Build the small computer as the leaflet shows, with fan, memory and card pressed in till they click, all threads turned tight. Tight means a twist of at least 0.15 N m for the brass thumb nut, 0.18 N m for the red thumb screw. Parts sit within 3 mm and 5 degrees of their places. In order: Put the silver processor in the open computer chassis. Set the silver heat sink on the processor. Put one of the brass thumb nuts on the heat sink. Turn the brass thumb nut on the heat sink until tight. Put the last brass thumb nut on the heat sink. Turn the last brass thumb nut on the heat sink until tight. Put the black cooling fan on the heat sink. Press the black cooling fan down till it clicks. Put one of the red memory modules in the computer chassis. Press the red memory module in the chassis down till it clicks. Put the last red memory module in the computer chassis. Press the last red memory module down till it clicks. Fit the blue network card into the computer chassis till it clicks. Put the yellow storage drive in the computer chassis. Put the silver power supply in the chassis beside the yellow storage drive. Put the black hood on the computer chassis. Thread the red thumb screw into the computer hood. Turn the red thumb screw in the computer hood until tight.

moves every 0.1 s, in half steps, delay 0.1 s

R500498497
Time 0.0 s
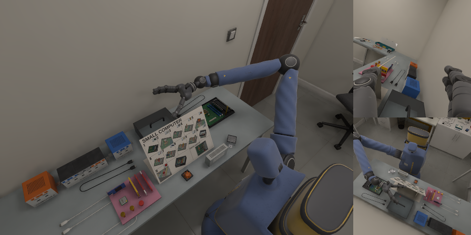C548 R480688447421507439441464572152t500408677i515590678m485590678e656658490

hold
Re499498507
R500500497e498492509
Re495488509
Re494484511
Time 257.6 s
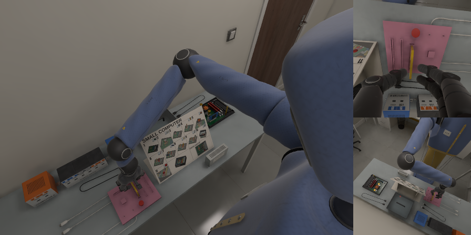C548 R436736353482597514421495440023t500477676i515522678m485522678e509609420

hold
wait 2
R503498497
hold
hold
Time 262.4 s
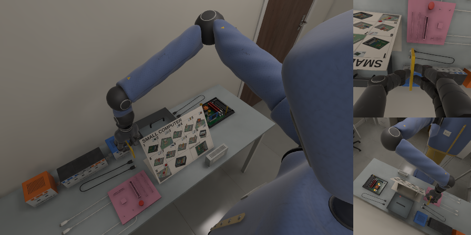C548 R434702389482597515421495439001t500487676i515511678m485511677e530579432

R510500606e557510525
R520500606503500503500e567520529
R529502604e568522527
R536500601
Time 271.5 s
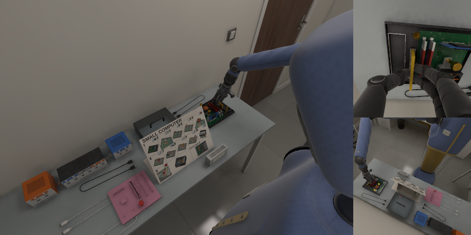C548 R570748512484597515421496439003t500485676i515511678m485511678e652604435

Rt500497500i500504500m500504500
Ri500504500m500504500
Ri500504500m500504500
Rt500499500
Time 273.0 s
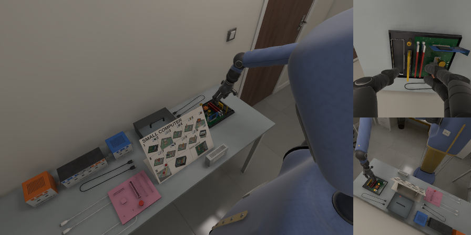C548 R572734503485597521420500440069t500453677i515545678m485545678e662599430

R513482389517502495500t500476500i500528500m500528500
R511494388517502495500t500473500i500526500m500527500
R510500387517502495500t500476500i500524499m500522500
R505498386515500494500m500515499
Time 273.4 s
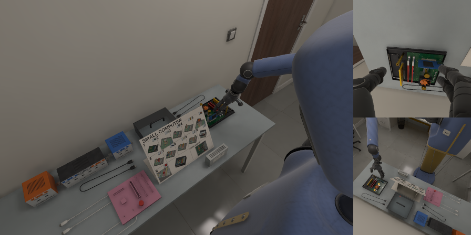C548 R575731480488593534419511442138t500419677i515580679m485580679e677600420

R498498388511500496500t500494500
R493498388505502497500t500498500
R486498391e492500507
R477498391494500501500e484494513
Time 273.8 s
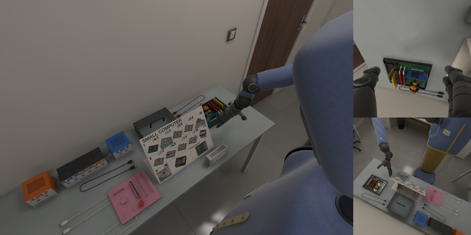C548 R575731456491591542419518444152t500408677i515591678m485591678e682602417

R468498397489500501500e474498520
R462498397484500500500
R457498398482498500500
R450498403480498502500
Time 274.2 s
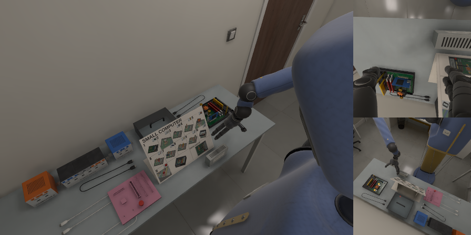C548 R569731433491593534419513443152t500408677i515591678m485591678e675601422

R449500404479500501500e439498540
R450504406479500501500e439500540
R456512415482498500500e450518529
R464518430486498501500e465528518
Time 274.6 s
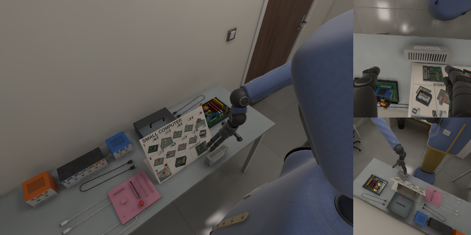C548 R559732412489597521419504441152t500408677i515591678m485591678e661601431

R475520451490500502500
R486520473
R493512487
hold
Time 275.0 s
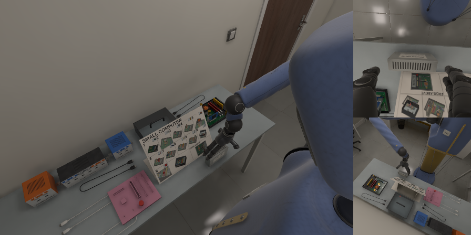C548 R554737403489598516419500441152t500408677i515591678m485591678e652606435

hold
hold
hold
R498512499500498500500
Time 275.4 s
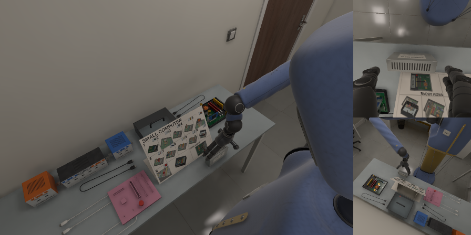C548 R554737403488598515419500441152t500408677i515591678m485591678e652607435

R500528500
R500540500500498500500
R500542500500498500500
R500534497500498500500
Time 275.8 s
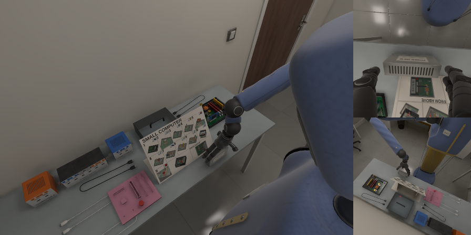C548 R554744403489598515420500440152t500408677i515591678m485591678e651609435

R501524496500498500500
R501510496
hold
hold
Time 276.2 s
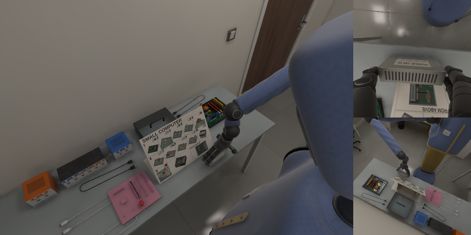C548 R554749403489598515421500439152t500408677i515591678m485591678e650612435

Rt500509500i500491500m500491500
Rt500512500i500488500m500487500
R498498499t500511499i500488500m500488500
Rt500503502i500497502m500497502
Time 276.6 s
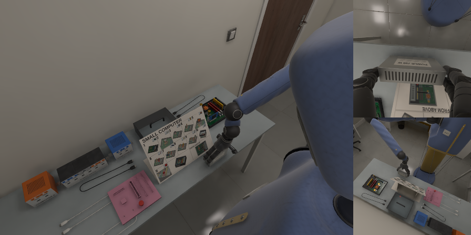C548 R554749403488598515421500439147t500414676i515584678m485583677e651612435

Rt500518507i500487505m500487505
Rt500534508i500476506m500476506
Rt500539507i500471506m500471506
Rt500539505i500469505m500469505
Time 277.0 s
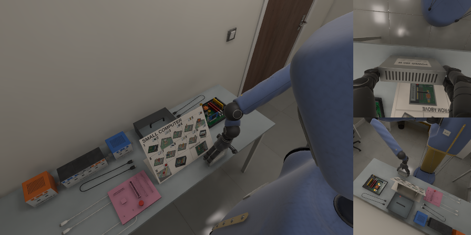C548 R554749403489598515421500439145t500416678i515584679m485583679e650612435

Rt500538504i500468505
Rm500468505
hold
R498488499
R499470502e514482496
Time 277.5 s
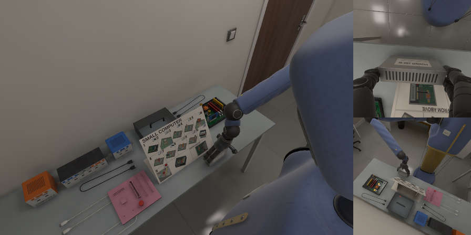C548 R554749403488598515421500439144t500417678i515584678m485583679e651612435

R503450515500494500500e531468487
R510436539498486499500
R519432562500478497500
R523438580500472497500
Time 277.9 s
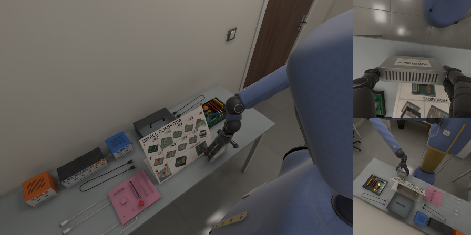C548 R555741408488598513424500435144t500417678i515584679m485583679e656607433

R521450589498470496500
R522458590498468496500
R520464586500466497500
R520468580500466497500e528486481
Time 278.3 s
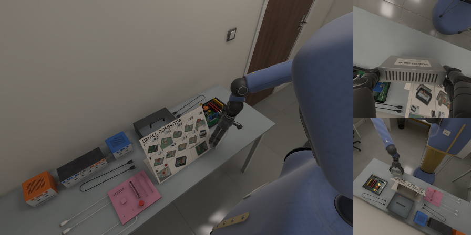C548 R560730427487599509441500419144t500417678i515584678m485583679e669602426

R518470576501466498500e519486487
R518472574501466498500
R520474570501466498500
R519474572501466498500
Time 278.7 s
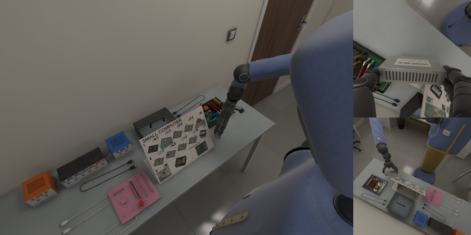C548 R564725445487599505465500406144t500417678i515584679m485583679e674599423

R519476572501466498500
R517476571500466500500
R517476571500466500500
R517476571500466500500
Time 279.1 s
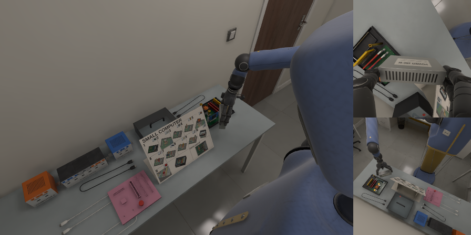C548 R568722461486599500491499400144t500417678i515584679m485583679e674598423

R519476572502466501500
R520478573502466501500e476486514
R521480576502466501500
R520480580502466501500
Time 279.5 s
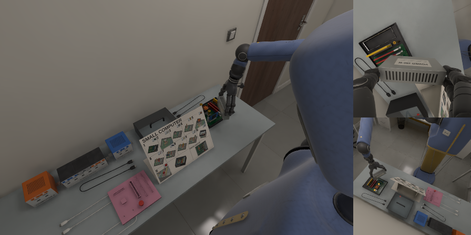C548 R571719476485599496515499401144t500417678i515584679m485583679e670596425

R522484584502466501500
R524486591502468501500
R525496593500468503500e437490536
R526506595500470503500
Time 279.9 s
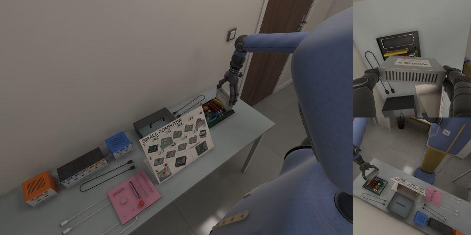C548 R576716497485599491543499410144t500417678i515584679m485583679e661595430

R522528584503476503500
R516560557504484501500
R510576529503492500500
R507574508
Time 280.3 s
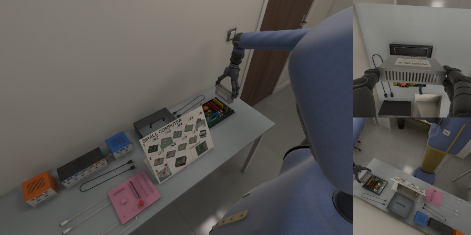C548 R580722514484598488558499419144t500417678i515584679m485583679e647596438

R501560496503500500500
R501542493
R499522494
hold
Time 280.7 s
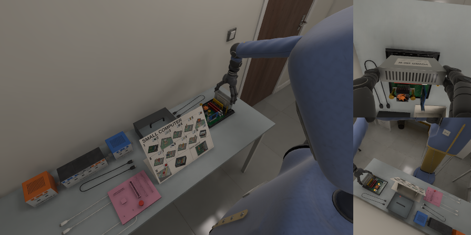C548 R581739517485598488561500421144t500417678i515584679m485583679e642603440

hold
hold
hold
hold
R500494497
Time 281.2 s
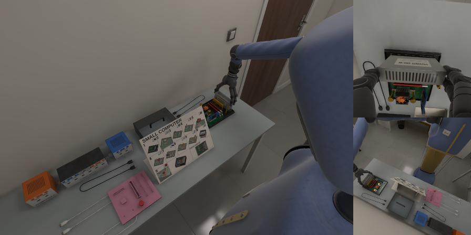C548 R581741517485598489560500420144t500417678i515584679m485583679e642604440

R500498497
R501502496
R501502496
R501500496
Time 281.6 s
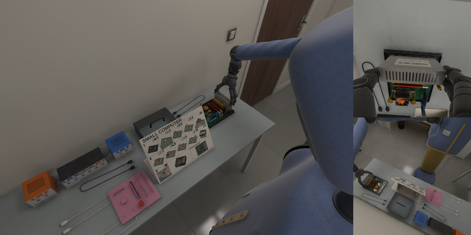C548 R581743517485598489560500420144t500417678i515584679m485583679e641604440

R500500497
R500500497
R501500496
R501500496
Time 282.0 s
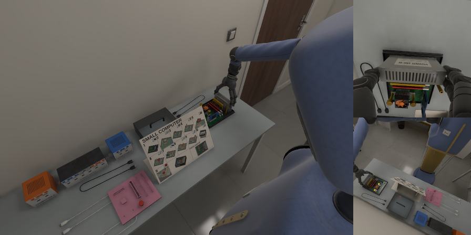C548 R581745517485598489560500420144t500417678i515584679m485583679e640605440

R500500497
R500500497
R500500497e480506509
R501500496
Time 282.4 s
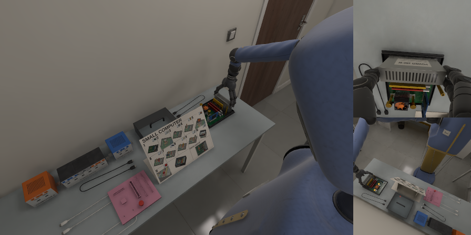C548 R581747517485598489560500420144t500417678i515584679m485583679e640606440

hold
hold
hold
R500492497
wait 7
R500496497t500526504i500477504m500478504
Rt500507502i500493502m500494502
